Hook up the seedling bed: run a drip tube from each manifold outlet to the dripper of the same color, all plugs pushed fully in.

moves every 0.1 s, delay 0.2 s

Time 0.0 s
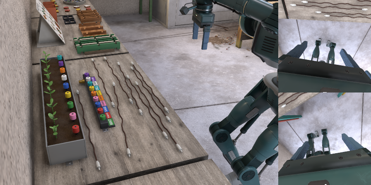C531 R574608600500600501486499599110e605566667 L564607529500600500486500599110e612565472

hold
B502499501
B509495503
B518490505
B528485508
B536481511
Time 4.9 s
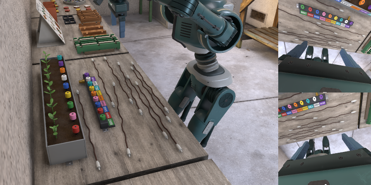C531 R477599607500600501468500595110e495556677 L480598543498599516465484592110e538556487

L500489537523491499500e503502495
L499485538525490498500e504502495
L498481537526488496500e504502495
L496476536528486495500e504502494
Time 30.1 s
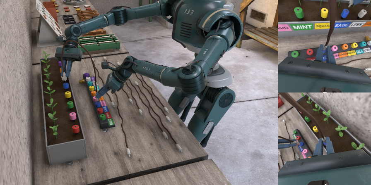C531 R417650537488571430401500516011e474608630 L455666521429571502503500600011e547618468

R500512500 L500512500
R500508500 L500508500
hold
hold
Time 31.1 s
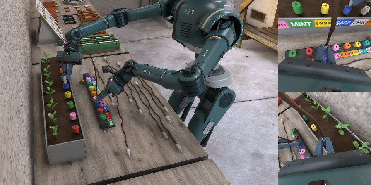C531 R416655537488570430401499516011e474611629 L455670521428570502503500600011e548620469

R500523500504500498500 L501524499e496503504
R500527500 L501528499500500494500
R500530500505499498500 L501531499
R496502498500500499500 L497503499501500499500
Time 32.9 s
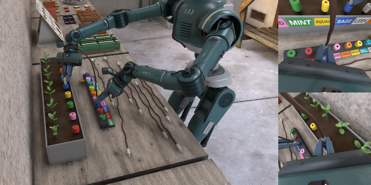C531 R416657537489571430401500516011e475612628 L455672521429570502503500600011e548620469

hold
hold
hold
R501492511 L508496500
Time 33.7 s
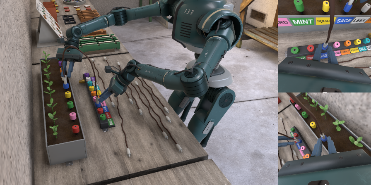C531 R416652543487571431402499517019e474610635 L459669521429571501503501600020e550620468

R498478535513497500500 L524490492490509488500
R497479535516497500500 L522492488490510487500
R496480535516497500500 L520494485490510487500
R498480535516497500500 L517496481489510487500e503480495
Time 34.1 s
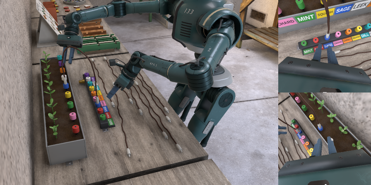C531 R415642559489580440401497514019e473602646 L470664518441581500517513598020e553612464

R502480535517497500500e502475505 L515499479489510487500
R510482534517497500500e502475508 L512501477490510487500
R517484532516497500500 L511502476490510487500
R525489528516497500500 L509503475489510487500
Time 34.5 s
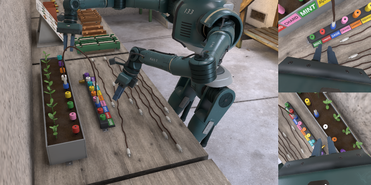C531 R415634573490590458401494510019e473591648 L476663511455589495532522592020e554604462

R531493524517497500500 L506504475489510487500
R535497518517498500500 L505504475489510487500
R537500514517498500500e504486506 L506504475489510488500
R538504510516497500500e503488502 L506504475490510488500
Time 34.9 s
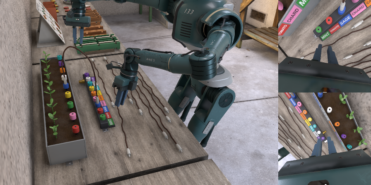C531 R427629586491598484400492503019e474584654 L481664499474595485553528580020e554601462

R537508507516497499500e501492496 L506504475490510488500
R535515503517497499500e499495488 L505504475489510487500
R533520498517497500500 L505504475489510487500
R529525494516497500500 L506505475489510487500
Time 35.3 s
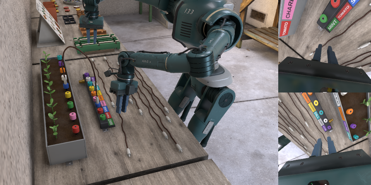C531 R443631590491599508400492497019e476579655 L483666488488595473569528566020e552599463

R525528490516497500500 L506504475489510488500
R522531488516497499500 L505504475490510488500
R519531487516498500500 L505504475490510488500
R518532487516498500500e501512455 L505504476489510488500
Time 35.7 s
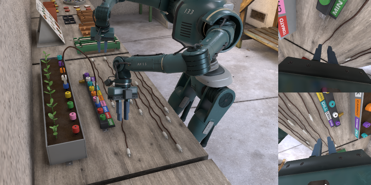C531 R455642587490594532401493490019e474580644 L486668477501591458583522550020e549598464

R518533487516497500500e505509452 L505504476489510488500
R515534489515497500500e508512452 L505506476490510487500
R513535490515497500500 L505507476490510487500e492500505
R510538493515497500500 L505509477490509489500
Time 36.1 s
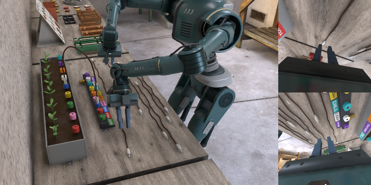C531 R463657582488584554401496485019e475585625 L488670466510582444593512534020e546598466

R507539495513498500500 L504511479491508491500
R504536497507499500500 L503515486495505494500
R501529498 L502516493
R500516500 L501510498
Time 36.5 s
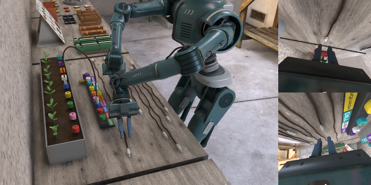C531 R467673579487571569402499482019e480597608 L490675457514572432598500521020e543599468

L500504500500500500500
R500500500 L500500500
hold
R499501501 L500500499
R499504504 L501503496
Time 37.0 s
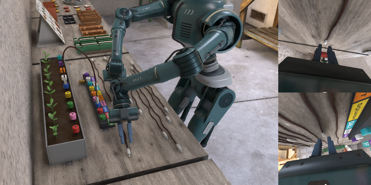C531 R467679579486571569402499481019e481603605 L490678456514571431598500520020e543602468

R499507508500500499500 L503508492499501500500
R499510510 L504511490
R499512510 L503513490499501500500
R500513507 L502513493500501500500
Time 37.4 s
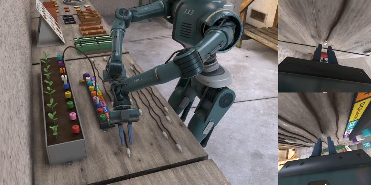C531 R467681581487571569402500481019e480604606 L491680454514571431598500520020e543602468

R500511503 L501511497
R500508501 L500508499
R500505500 L500505500
hold
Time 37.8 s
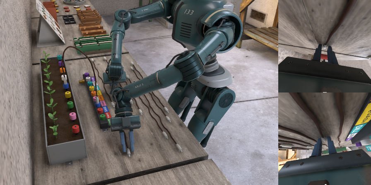C531 R466686584487571569402500481019e480607608 L492685451513571431598500519020e544605468

hold
R500505500500500499481 L500505500501500500481
Re501499499
hold
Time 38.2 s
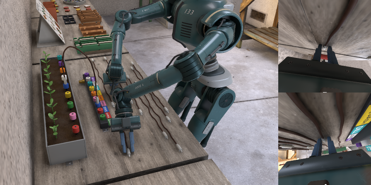C531 R466686584487570570402500481019e480607608 L492685451513570430598500519020e543605468

hold
hold
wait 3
R501496500496501499500 L500496500504499501500
R501487501492502499500 L500487500508498502500
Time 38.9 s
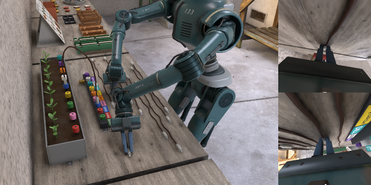C531 R466686584487570570402500481011e481606607 L492685451513570430598500519011e543605468

R500479501487504500500 L499479499512497504500
R500478500484505501500 L501478501515495505500
R500481499482505502500 L501480501517495506500
R500484499482505502500 L500483501517495507500
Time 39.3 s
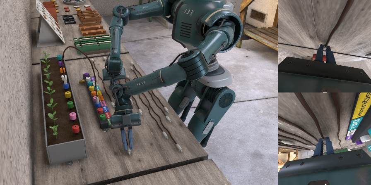C531 R467681584489578562401499484011e477601614 L492680451512578438598501521011e548602465

R500486499482506503500 L500486501516495507500e519491491
R500489498483506504500 L500489502516495508500
R501492498483506504500 L499493503516495508500
R501494497483506505500 L500496503516495508500
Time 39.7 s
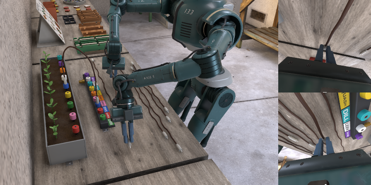C531 R467674583490592539401492494011e473593630 L492673452508592460595505530011e558597460

R500497497482506506500e501494528 L499497505515496509500
R499500496482506505500 L499497506515496509500
R498500494483506505500 L498495510515496509500e515501496
R497499493483506506500 L496492514515496509500e513498497
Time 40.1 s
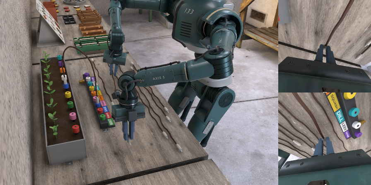C531 R467671582485598515401484506011e472590643 L492670453497599483592509538011e566598457

R496499492483507506500 L494489518515496509500
R495499492483507505500 L493486521515496509500
R493498491483507505500 L492483524515497508500
R491496492483508505500 L491479526515497508500
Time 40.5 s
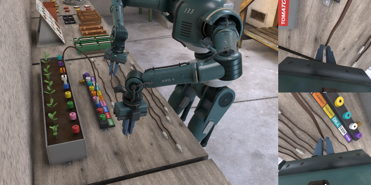C531 R466670579477597491404480520011e473591653 L490666459484599505588512546011e573598456

R489495491483508505500 L490475530515496508500
R488495490484509504500 L488472534515496507500
R487494489484510503500 L485469538514496507500
R486494489485510503500 L481467540514495506500e493495500
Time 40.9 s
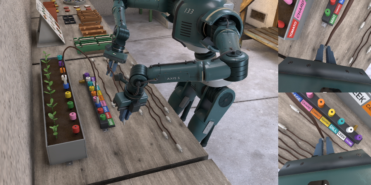C531 R462669575468590470409480536011e475595662 L486657470471592525584512553011e577598455

R486493488486510503500 L473471540513495505500e483494503
R485493488488510502500 L465477538511496505500
R485492488489510501500 L457485534510495504500
R486493488491510500500 L452492529508495503500
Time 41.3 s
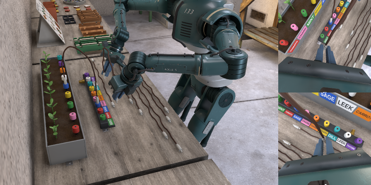C531 R457666570459580457417486553011e476601665 L477644487460582541579508561011e574596455

R486494488492509500500 L450498526507495502500
R485494488493509500500 L449500525506495502500
R486495488495510500500 L449501524505494502500e458502522
R486497488496510500500 L449501523503494502500e456502527
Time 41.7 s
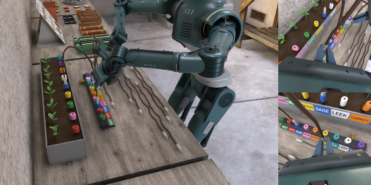C531 R450663565452574452426495567011e476605664 L457639501454575548574503567011e557597460

R486500489497508500500 L449503522502496501500e457502532
R487504490498505500500 L453508520
R492508494 L464514515
R497508497500501500500 L477519510499499501500
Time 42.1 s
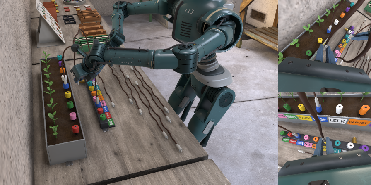C531 R444661560446571455435499576011e475607658 L435640511449571549569499572010e537599472

R500508500 L489518504
R501505500 L496513500
L500507499
R500501500
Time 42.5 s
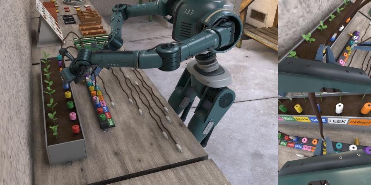C531 R442665558445571456437500578011e475610655 L424646516448571549569500573010e527603482

Re499495498
hold
hold
R502503501 L500503500
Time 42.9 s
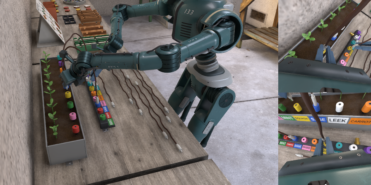C531 R442666558445571456437500578011e475610655 L424648516448571548569500573010e527604483

R503506501 L501506500
R502508501 L501508500
R501509500 L500509500
R500511500 L500511500
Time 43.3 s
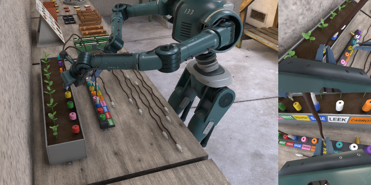C531 R442667559445571456437500578011e475610655 L424649516448571548569500573010e527605483

R500512500 L500512500
R500508500 L500508500
R500506500
R500506500
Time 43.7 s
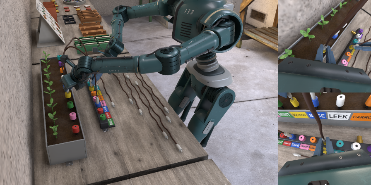C531 R443671559444570455437500578011e475612655 L424653516448570549569500573011e527607483

hold
R500506500 L500506500
R500510500501500498500 L500510500499500498500
R500515500502500497500 L500515500498500497500
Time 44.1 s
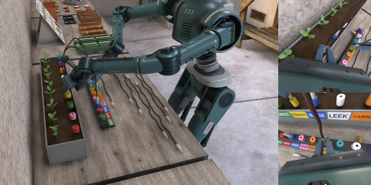C531 R443671559444570455437500578011e475613655 L424653516448570549568501573011e527607483

R500520500 L500519500
R501524500503500496500 L500524499498500496500
R501526500 L500526499
R501525501 L500525499
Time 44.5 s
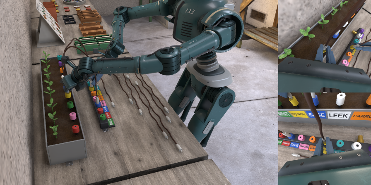C531 R443672559444570455438499578011e475614654 L424655516447570548568501573011e527608484

R501526501
R501524501 L500524499
R501517500503500496500 L500517500498501496500
R500510500502500497500 L500509500499501497500
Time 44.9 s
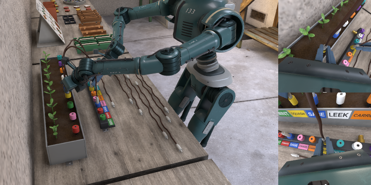C531 R443673559443569455438499578011e476615654 L424655516447570548568501573011e526609485

R500505500 L500505500499501498500
R500501500501499498500 L500501500500500499500
L500501500500500499500
hold
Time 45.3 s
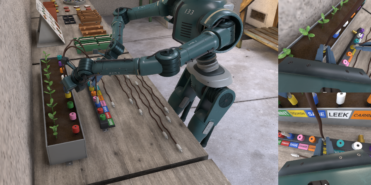C531 R442673559444570456438499578011e476615654 L424655516448570548568500573011e527609483

R500501500500500500500
hold
hold
hold
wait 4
